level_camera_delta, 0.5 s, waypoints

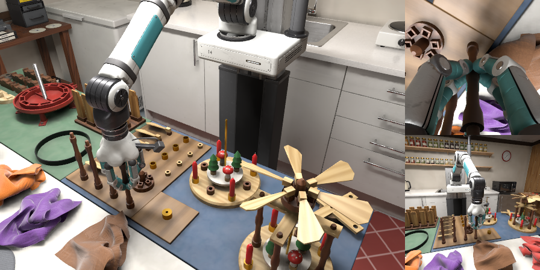R -207 572 620, 0 100 0, -86 0 -51, 9, tips 0 -12 146, 12 -3 146, 8 10 146, -7 10 146, -11 -4 146. Base. Camera 1509, -1 57 82, 100 2 0

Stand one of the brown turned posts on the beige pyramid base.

R521468503500500500509t500523484i469510474m480473473r519474474l532511473
